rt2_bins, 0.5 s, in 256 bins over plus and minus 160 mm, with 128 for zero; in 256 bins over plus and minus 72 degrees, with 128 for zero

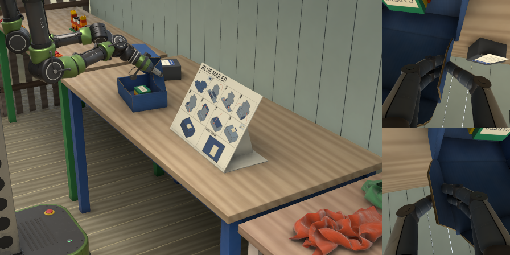R 618 -143 164, 76 21 -61, -17 98 13, 0, tips 0 -12 144, 12 -1 143, -12 7 145. L 633 96 163, 73 -30 -61, 27 95 -14, 0, tips 0 6 143, 12 -8 146, -12 -9 145. Base. Camera -510 -2223 995, 48 77 -42, 85 -53 0

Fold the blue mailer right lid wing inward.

0 109 133 108 131 95 119 255 128 128 128 128 128 128 128 128 128 108 125 108 122 95 137 254 128 128 128 128 129 128 128 128 128 128 128 128
